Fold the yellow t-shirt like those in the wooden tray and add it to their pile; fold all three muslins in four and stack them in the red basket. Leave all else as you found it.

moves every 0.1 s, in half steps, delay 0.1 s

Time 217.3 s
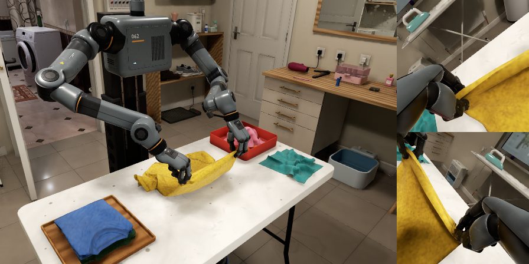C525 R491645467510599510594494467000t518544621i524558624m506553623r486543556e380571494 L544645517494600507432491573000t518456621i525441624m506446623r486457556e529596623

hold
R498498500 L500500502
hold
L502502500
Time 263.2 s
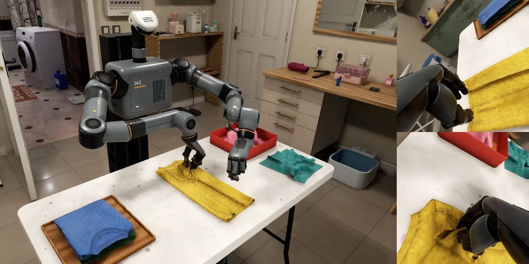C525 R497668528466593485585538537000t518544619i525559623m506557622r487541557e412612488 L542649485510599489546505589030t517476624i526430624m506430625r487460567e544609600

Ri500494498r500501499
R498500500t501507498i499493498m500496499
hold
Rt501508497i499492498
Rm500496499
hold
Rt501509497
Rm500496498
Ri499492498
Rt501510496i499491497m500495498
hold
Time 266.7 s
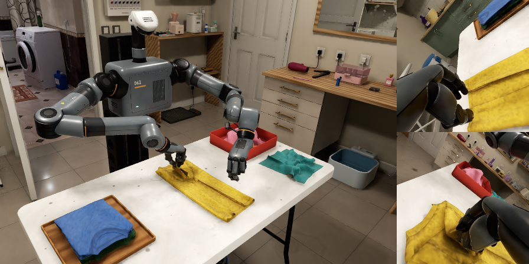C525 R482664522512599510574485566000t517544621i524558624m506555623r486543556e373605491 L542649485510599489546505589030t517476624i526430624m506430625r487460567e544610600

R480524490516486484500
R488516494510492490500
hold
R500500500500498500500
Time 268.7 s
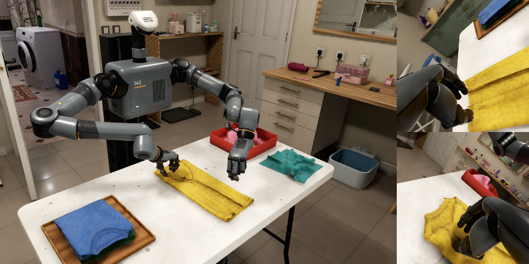C525 R475669517512598513566482573024t517527623i525567625m506567624r487541567e370605493 L542649485510599489546505589030t517476624i526430624m506430625r487460567e544610600

R484500490492500506500
R484500490494500506500
R486500490494500506500
R488500492494500506500t500499500i500501500m500501500
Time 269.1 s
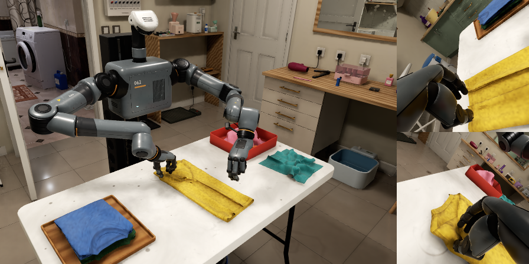C525 R472669515508599508566489574024t517527623i525567625m506567624r487541567e369602493 L542649485510599489546505589030t517476624i526430624m506430625r487460567e544609600

R490494494496502504500
R492488496498504502500t500498500i500502500m500502500
R492480498500506500500i500501500
R494476498500508500500
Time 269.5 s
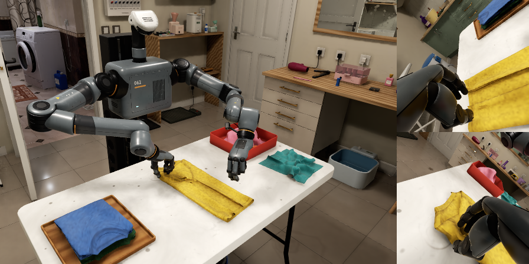C525 R470668513505600505568493573026t516526623i525568625m506568624r487541567e368599493 L542650485510599489546505589030t517476624i526430624m506430625r487460567e544609600

R496482500
hold
hold
hold
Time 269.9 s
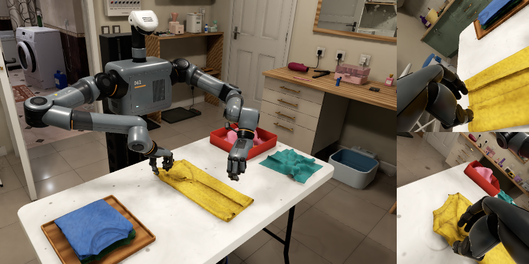C525 R469665513505600504570493571028t516525623i526569625m506569624r487541567e366596494 L542649485510599489546505589030t517476624i526430624m506430625r487460567e544609600

R500496500 L500496500
R500486500e502484500 L500484500e502482500
R500470500e502468498 L500468500e502464500
R500454500e500458500 L500454500e500456500
R500444502e500452500 L498446502e500454500
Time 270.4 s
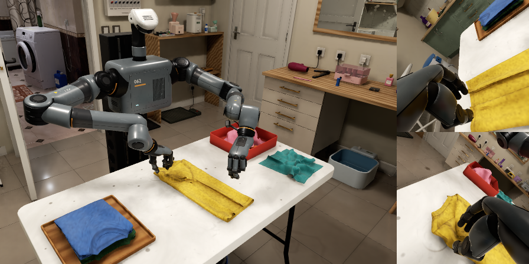C525 R469661513505600504570493571028t516525623i526569625m506569624r487541567e366593493 L542646485510599489546505589030t517476624i526430624m506430625r487460567e545606600

R500448502e500452500 L498448502e500452500
R500456500e500456500 L500454500e500454500
R500456500e500456500 L500454500e500454498
R500454500e500454500 L500454500e500454500
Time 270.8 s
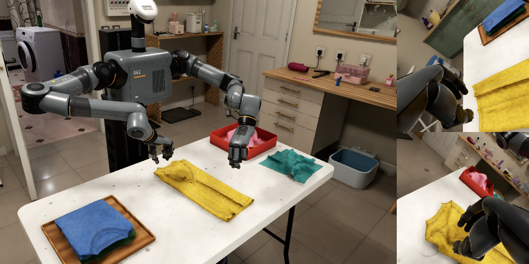C525 R469650513505600504570493571028t516525623i526569625m506569624r487541567e366582494 L542635485510599489546505589030t517476624i526430624m506430625r487460567e545596600

R500454500e500454500 L500456500e500454500
R500462500e502458500 L500462500e500458500
R500476502e502470500 L500474500e498468500
hold
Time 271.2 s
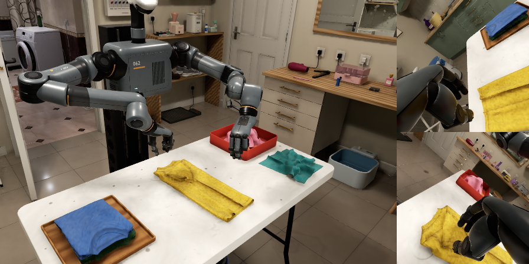C525 R469641513505600504570493571028t516525623i526569625m506569624r487541567e366573493 L542626485510599489546505589030t517476624i526430624m506430625r487460567e545586600

hold
hold
R500498498
hold
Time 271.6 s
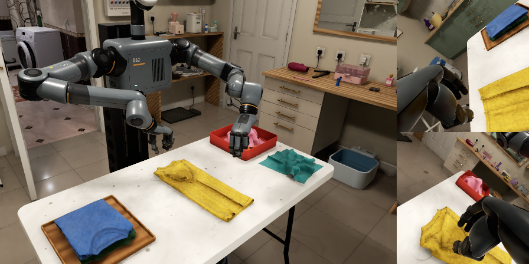C525 R469640513505600505570493571028t516525623i526569625m506569624r487541567e366571493 L542625485510599489546505589030t517476624i526430624m506430625r487460567e544584600

R498500500500504500500t500499500i500501500m500501500 L496502510500496502500t500501500i500499500
R498504504500514500500 L481512538500490502500
R498508510500526500500t500498500i500501500m500502500 L467520563500484504500i500499500m500499500
R500510512500530500500i500501500 L459520573500480504500t500501500i500499500
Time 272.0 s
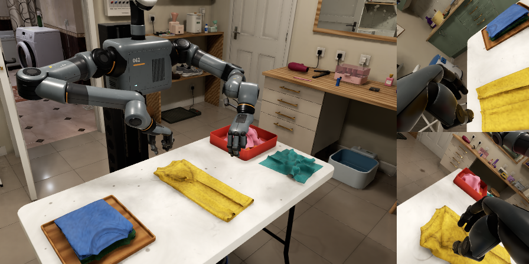C525 R469641513505600504575493566029t516524623i526570625m506570624r487541567e365571494 L539626490509599490541505591031t517477623i526430624m506430625r487460567e546586604

R498510512500530500500t500498500i500502500 L459520571498480504500t500502500i500499500m500498500
R498510508500530498500m500501500 L459524565498480506500m500499500
R498510506502528498500t500498500m500501500 L461524559500480506500i500499500m500499500
R500508506502522498500i500501500m500501500 L467518547500484504500
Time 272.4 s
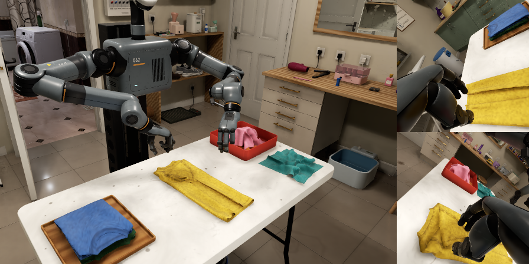C525 R468643515507600503588493547033t516523623i526572625m506571624r487541567e361569496 L530631505507599489526508596034t517478623i526429624m506428625r487460567e549592620

R504508512500516498500e482544516 L473514540500488502500
R504506510500516498500i500501500m500501500e467600537 L477514534502490502500t500501500i500499500m500499500e500510530
R504504508500516498500m500501500e465642561 L478514530502488504500e498510526
R500502500498516500500e475660586 L476512528500488504500
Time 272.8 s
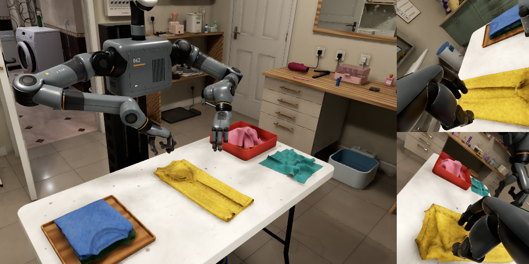C525 R469644517508600504593491535035t516521623i526573625m506572624r487541567e357579500 L525634514506599490517509598035t517479623i526428624m506427625r487460567e548596629

R502504500498516500500e498674612 L476514528500490502500
R500506500498518500500e524674640 L478516530500490502500
R500508500498520500500e550658659 L471518534500488502500
R500510502498520500500e568624655 L465520539500488502500
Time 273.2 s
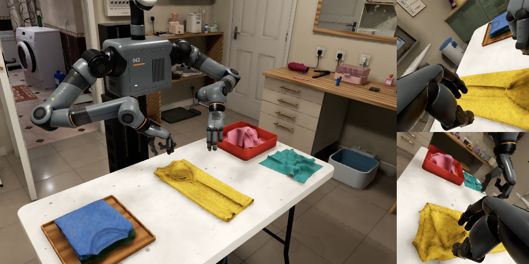C525 R469646517509600502597491522035t516521623i526573625m506573624r487541567e355614524 L519637520505599490508510599036t517479623i526427624m506427625r487460567e546599634

R502510506498520500500e572586639 L459522541500488502500
R504508508498520500500e564554617 L459524541502488502500
R504508508500520500500e551530593 L459524539502486504500
R504508506500520500500e533514571 L459526539500486504500
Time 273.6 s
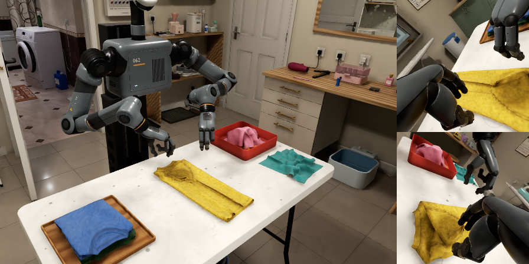C525 R468648518510600501599490506035t516521623i526573625m506573624r487541567e368634554 L511642529504599491498509600036t517479623i526427624m506427625r487460567e543605640

R504510506498520500500e515504550 L457526537500486502500
R504510506498520500500e505500540 L457526535500486502500
R504510506500520500500 L460526531500486502500
R504510504500520500500 L460526529502488502500
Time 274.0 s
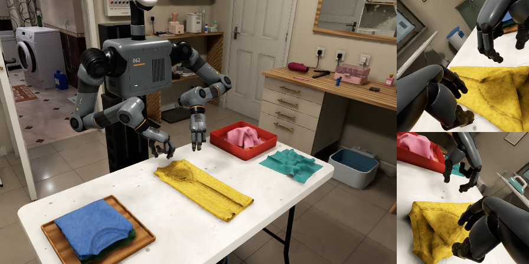C525 R469651519510600499599490490035t516521623i526573625m506573624r487541567e373636567 L502648537503600491487510599036t517479623i526427624m506427625r487460567e537611646

R502512504500522498500e490492522 L460526527502488502500
R502512504500522498500e480490510 L462524523500488504500
Re484494502 L474516514500492502500
R500502502498504500500 L490508506
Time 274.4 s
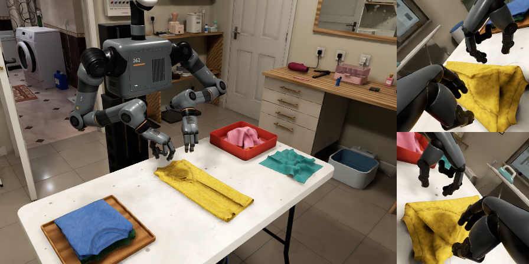C525 R469653520510599498596490475035t516521623i526573625m506573624r487541567e371634571 L494653542502600491478509597036t517479623i526427624m506427625r487460567e531618650

L500502500
R502500500500500500500
hold
hold
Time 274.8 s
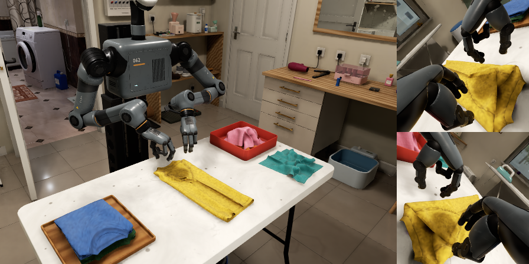C525 R469653520510599497596490475035t516521623i526573625m506573624r487541567e370634571 L493653542502600491478509597036t517479623i526427624m506427625r487460567e530619650

hold
L498500498
hold
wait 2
R492518502t500499500i500501500m500501500 L494516510t500501500i500499500m500499500
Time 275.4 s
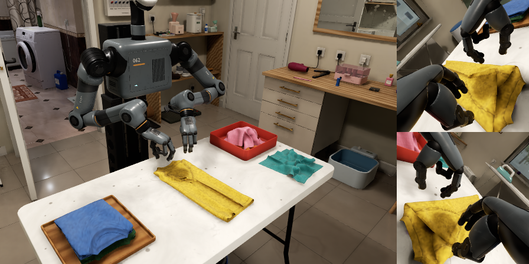C525 R469653520510599497596490475035t516521623i526573625m506573624r487541567e370634571 L493653542502600491478509597036t517479623i526427624m506427625r487460567e530619649

R486536506t500498500m500502500 L486534518t500502500
R484542508500498500500i500501500 L484542520i500499500m500499500
R488540508t501498500i500502500 L486540518i500498500m500499500
R490538504i500501500 L490538514i500499500m500499500
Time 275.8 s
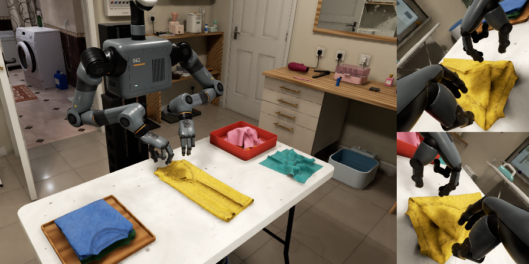C525 R467659521510599497596490475038t516520623i526574625m506574624r487541567e367632574 L491659545502600491478509597038t517481623i526426625m506426625r487460567e527620653

R492534502500498500500 L492536510i500499500
R492532502 L494532508
R494532502 L496532506e496502506
R496532502 L498530504e496502504
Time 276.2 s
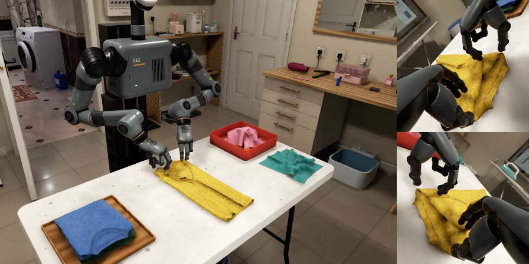C525 R465667521510599497597490477040t517519623i526575625m506575625r487541567e364630575 L489667547502600491478509597040t516481623i526425625m506425625r487460567e524621656

R498528502 L500528502e494502504
R498522502 L500522502e494502504
R498514502 L498514502e496502502
L498508502e498502500
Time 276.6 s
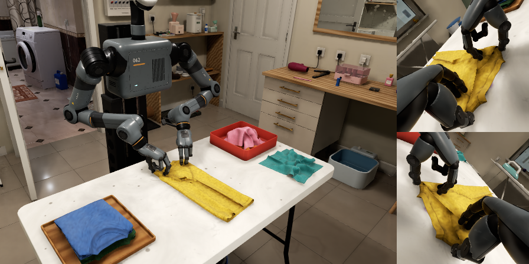C525 R464673522510599498597490477040t517519623i526575625m506575624r487541567e363630576 L489673548502600491478509597040t517481623i526425625m506425625r487460567e523622656

R500502500
Rt500502501i500498500m500498500 Lt501498500i500502500m500502500
Rt500507499i500495499m500497499r500500499 L500506500t501496500r500500499
Rt501515497i499492498m500493498r500500497 Lt502488498i500506499m500506498r500500497
Rt501520495i499489498m500490497 Lt502480496i499509498m500509497
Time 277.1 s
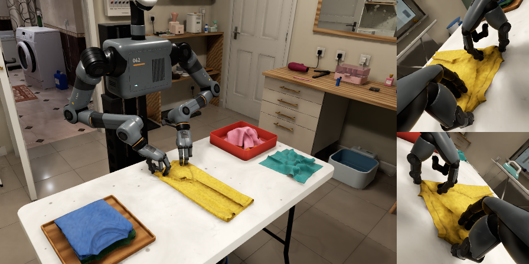C525 R464673522510599498597490477037t517521624i526573625m506574624r487541566e363630577 L488673548502600491478509597038t516480623i526426625m506426625r487460567e523622656

Rr500500497 Lt502480495i499510498m500510497r500500497
R502500498t501510498i499494499m500493499r500500497 L500502498t501486497i499508499m500508499r500500497
Rt500506499i500495499m500495500 L502502498t501492498i499506499m500506499r500500497
R504500500m500496500r500500497 L502502498t501495499i500506499m500505499r500500497
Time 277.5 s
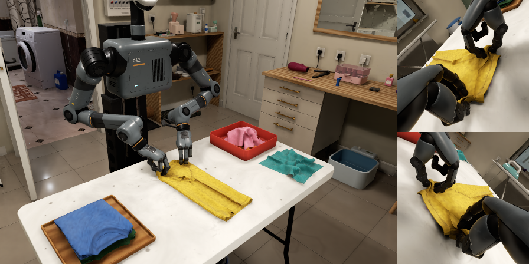C525 R464674522510599498597490477008t518539619i525563623m506564622r487541563e363630576 L488674548502600491478509597008t518460619i525435623m506436622r487460563e523622656

R504502498t500504499i500495499m500495499r500500497 L502502498t500496499i500506499m500505499r500500497
R504502498i500496500 L502502496t500496499
R504500498t500505499i500496499m500496499r500501497 L500502496t500495499i500505500m500505500r500499498
R504500500t500507498i500494499m500496499 L500502496t500493498i500506499m500505499r500499498
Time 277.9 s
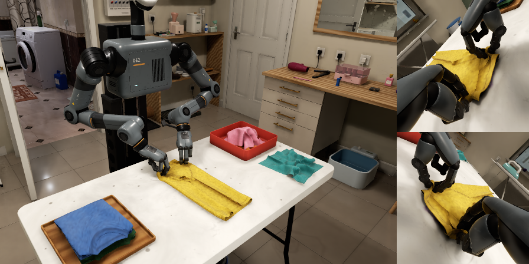C525 R465674522510599498597490477002t518541619i525559623m506560622r487541559e364630576 L489674547502600491478509597002t518458619i525439623m506440622r487460559e523622656

R504500500t501508498m500495500 L502502496t501492498m500505499
R504500498t501508497i499493498m500495499r500501499 L502504496t501491497i499507498m500506498r500499499
R504502498t501510497i499492498m500495499 L502504494
R504502498m500495498 Lt501490496m500506498r500499499
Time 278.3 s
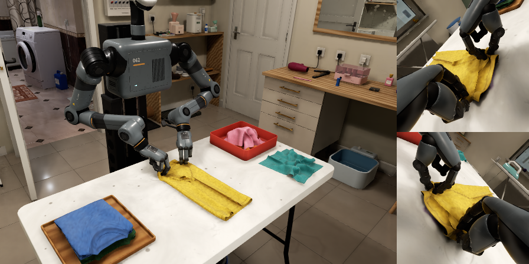C525 R466674521510599497597490477000t518542620i525559623m506557622r487542557e364631576 L489674546502600491478509597000t518458620i525441623m506442622r487458557e523622655

R504500498 L502504496r500499499
Rt501511496i499491497m500494498 Li499507498m500506498
Rt501512496
L502504500
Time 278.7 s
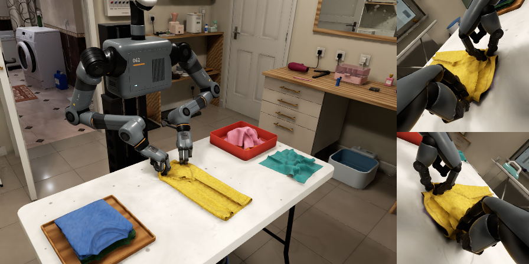C525 R467674521510599497597490477000t518542621i525559624m506556623r486542556e365631575 L489673546502600491478509597000t518458620i525441624m506443623r486457556e523623655

Ri499490497 Lt501489496i499508498
R502502500m500494497
Rt501513495 Lm500506497
Rm500493497 Lt501488495i499508497m500507497
Ri499489496
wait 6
R502488496502502502500 L504492498502498500500
R506474494502502504500 L508478494504498502500
R510464490500502504500 L512466490504498502500
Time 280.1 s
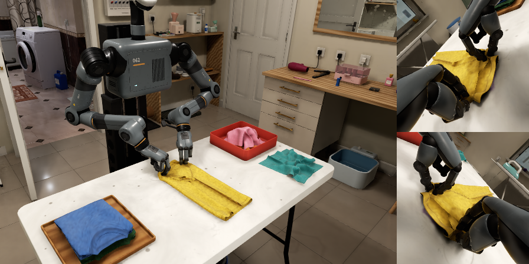C525 R467673521509600498597490476000t518542621i524558624m506556623r486542556e365631575 L489673546502600492477509597000t518458621i525442624m506444623r486457556e523623654

R512462488500502504500 L512462488
R512460486502502504500 L514460486502498500500
R514458484502500504500 L518458482504498500500
R520456478502500506500e540518469 L522452478504498500500e524486468
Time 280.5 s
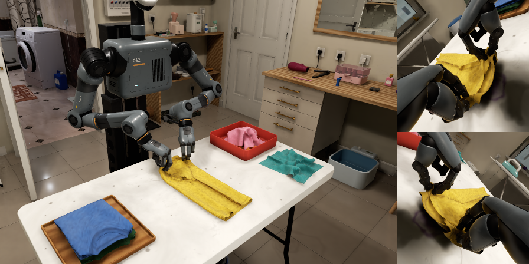C525 R469665519507600498596493474000t518541621i524558624m506556623r486542556e369634571 L492665543501600494476506597000t518458621i525442624m506444623r486457556e526622651

R526452474502502506500e551520461 L526448472504498500500
R530446470e549518443 L533442467504500500500
R535444467500502504500e551516427 L537440463506500502500
R537448463500500506500e553510421 L539444459506498502500
